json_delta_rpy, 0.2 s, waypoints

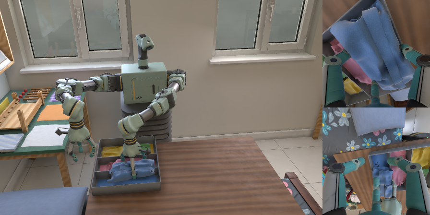R 603 -332 214, 0 0 -100, -75 66 0, 62, tips 0 -39 146, 33 19 147, -34 20 146. L 584 -104 95, 0 5 -100, 100 -5 0, 98, tips 0 67 146, 42 -30 146, -42 -30 146. Base. Camera 1640 -96 973, -88 11 -47, 13 99 -2

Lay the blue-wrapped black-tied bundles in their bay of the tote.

{"right": {"position": {"x": 0.0, "y": -0.1, "z": 0.0}, "thumb": {"thumb_x": 0.0, "thumb_y": -0.1, "thumb_z": 0.0}, "index": {"index_x": 0.3, "index_y": 0.1, "index_z": 0.1}, "middle": {"middle_x": 0.2, "middle_y": 0.1, "middle_z": -0.3}}, "left": {"position": {"x": 1.2, "y": 1.0, "z": -7.4}, "rotation": {"roll": 1.9, "pitch": -0.1, "yaw": -0.5}, "grip": 0.58, "thumb": {"thumb_x": 0.0, "thumb_y": -10.8, "thumb_z": 0.4}, "index": {"index_x": 0.4, "index_y": 5.5, "index_z": 0.1}, "middle": {"middle_x": -0.6, "middle_y": 5.0, "middle_z": 0.0}}}
